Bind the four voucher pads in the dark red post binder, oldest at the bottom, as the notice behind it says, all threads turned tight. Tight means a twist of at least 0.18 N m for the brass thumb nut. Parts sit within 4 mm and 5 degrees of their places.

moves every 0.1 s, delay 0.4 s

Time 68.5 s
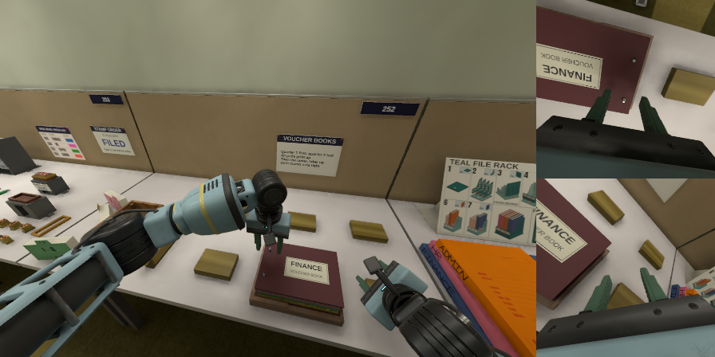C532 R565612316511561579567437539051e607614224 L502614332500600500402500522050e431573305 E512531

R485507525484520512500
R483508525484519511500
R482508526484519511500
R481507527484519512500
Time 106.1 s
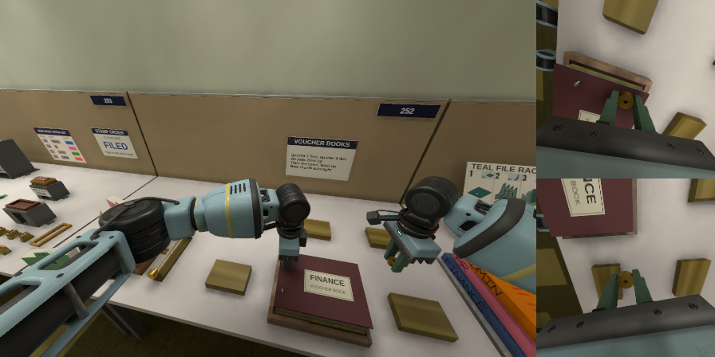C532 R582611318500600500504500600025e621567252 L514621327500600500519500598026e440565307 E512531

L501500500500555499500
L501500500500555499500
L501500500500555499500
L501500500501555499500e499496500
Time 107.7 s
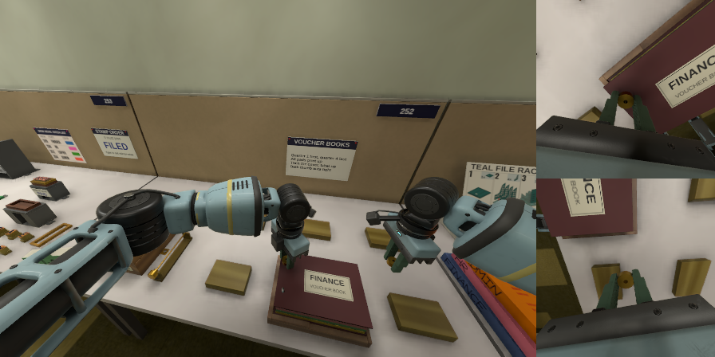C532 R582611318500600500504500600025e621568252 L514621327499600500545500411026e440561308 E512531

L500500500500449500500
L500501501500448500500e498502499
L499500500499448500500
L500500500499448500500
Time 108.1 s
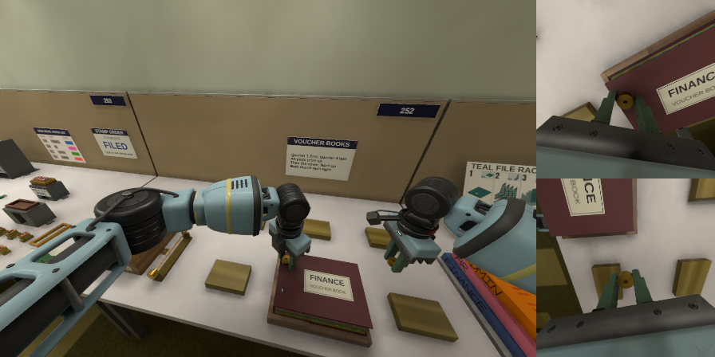C532 R582611318500600500504500600025e621567252 L514621327500600500567500426035e440560308 E512531

L500501500499448500500
L500500500500448500500e500501500
L500500500500447501500
L500499500499447500500
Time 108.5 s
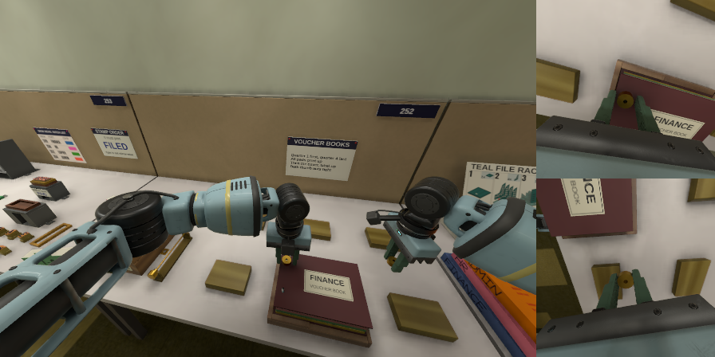C532 R582611318500600500504500600025e621567252 L514621327500600500600500496035e439562308 E512531

L500500500499447500500
L499500500500448500500e500502500
L500501500500447501500
L500500500499448500500
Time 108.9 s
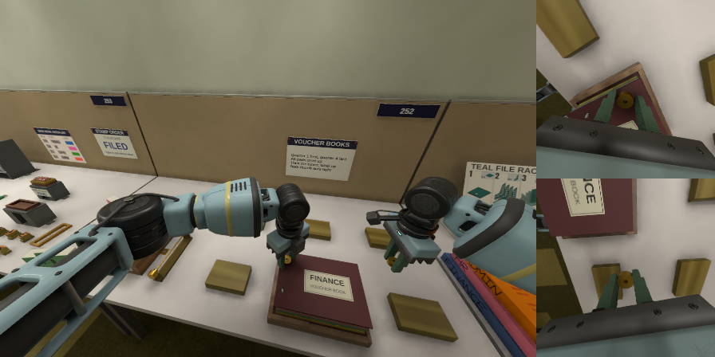C532 R582611318500600500504500600025e621567252 L514621327500600500573500568035e440563308 E512531

L500500500499448500500
L500500500500447500500e500502500
L500500500500447500500
L500500500499447500500
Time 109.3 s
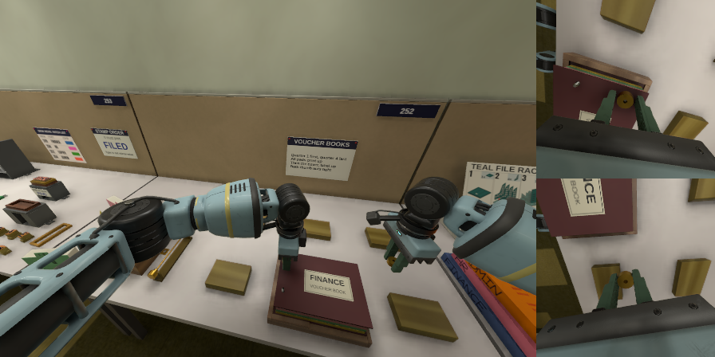C532 R582611318500600500504500600025e621567252 L514621327500600500502500600035e440565307 E512531

L500500500499447500500
L500500500499451500495e501504499
L500500500500468500500
L500500500500490500495
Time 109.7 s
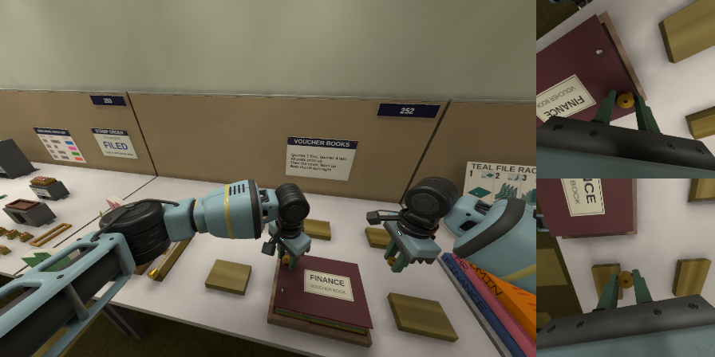C532 R582611318500600500504500600025e621567252 L514621327500600500430500572035e439567307 E512531

L500500499500518500500
L500500499500542500495
L500500499501552500500
L500500500501554500500e499492502
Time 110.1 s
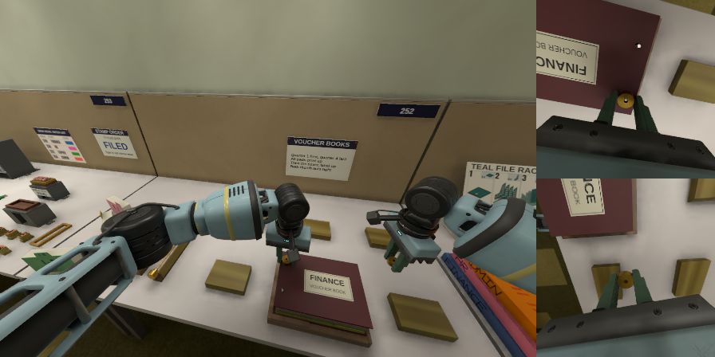C532 R582611318500600500504500600025e621567252 L514621327500600500402500521027e440569307 E512531

L500500500500554500500
L500500500500554500500
L500500500501554500500
L499500500501554500500e499493501
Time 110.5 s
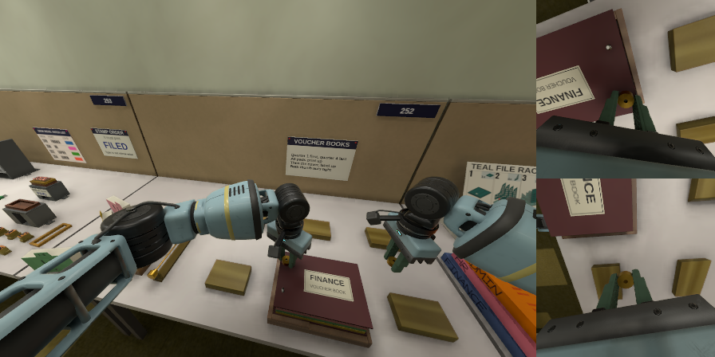C532 R582611318500600500504500600025e621567252 L514621327500600500425500566026e440568307 E512531

L499500500501554500500
L500500500501553500500
L500500501501554499500
L500500501501555499500e499494501
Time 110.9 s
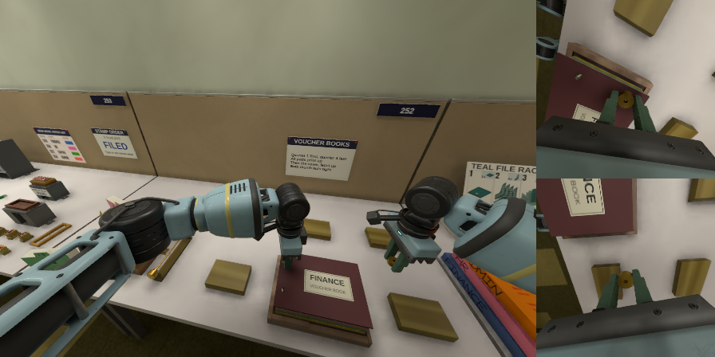C532 R582611318500600500504500600025e621567252 L514621327500600499507501600026e440566307 E512531

L500500501501554499500
L500500501501550499500
L500500501501532499500
hold
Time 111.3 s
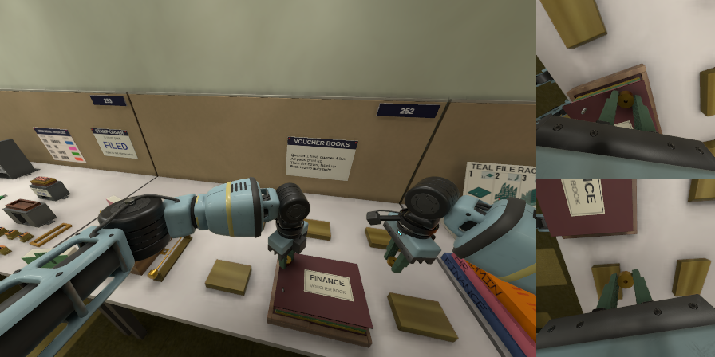C532 R582611318500600500504500600025e621567252 L514621327500600499577501564026e440564308 E512531

hold
L501500500501501500495
hold
L501500500500503500500
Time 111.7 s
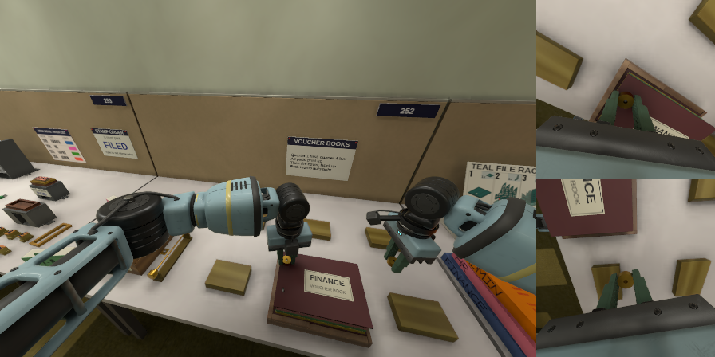C532 R582611318500600500504500600025e621567252 L514621327500600499599500511025e440562308 E512531

L500500500500514499500
L500500500501526499500
L501500500501532499500e499495501
L501500500500534499500
L501500500500534500500
L500500500501532500500
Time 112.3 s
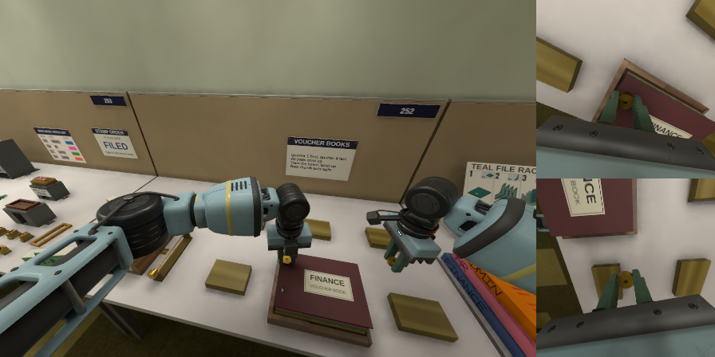C532 R582611318500600500504500600025e621567252 L514621327500600500600500503025e440562308 E512531

L500500500501522499500
hold
hold
hold
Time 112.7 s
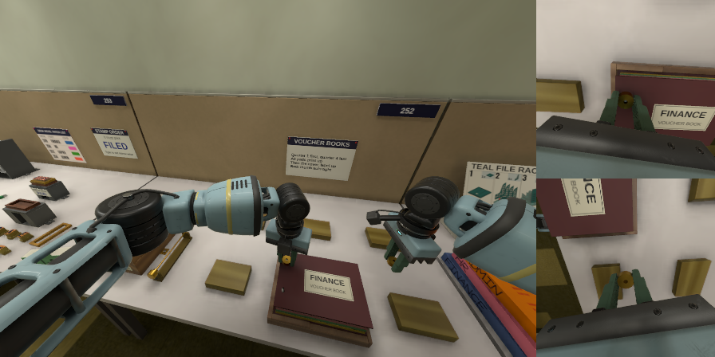C532 R582611318500600500504500600025e621567252 L514621327500600500591500458025e440561308 E512531

L500500500500502500515
L500500500500501500500
L500497500499500500500
R499500500500499500500 L499493500499499500500
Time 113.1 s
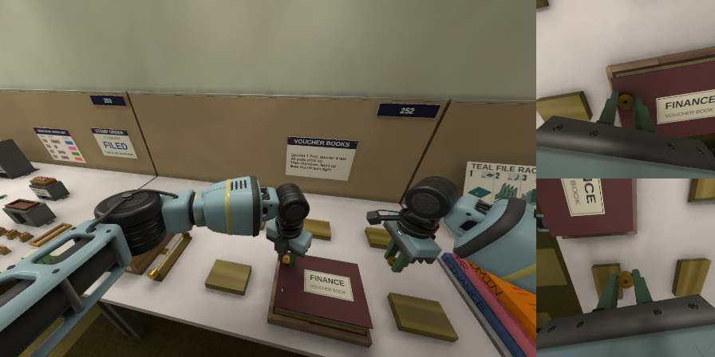C532 R582611318500600500504500600025e621567252 L514621327500600500582500443026e439561308 E512531

R495499499500494500500 L497488501500497500500
R488499498500488500500 L493484503500495500500
R479500496500478500500 L483482508500492500500
R470500495500468500500 L473483513500488500500e476488500
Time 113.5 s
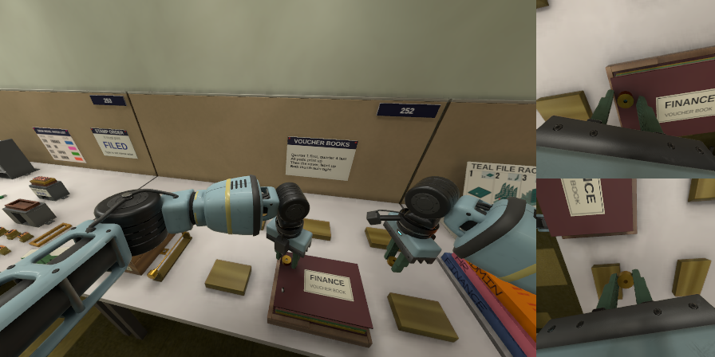C532 R582611318500600500504500600025e621567252 L514620327500600500582500443041e439561308 E512531

R461500494500459500500 L460487518500483500500e467489499
R455499493500454500500 L451491522500479500500
R454500492500452500500 L446494524499477500500
R454499492500452500500 L445493526500477500500
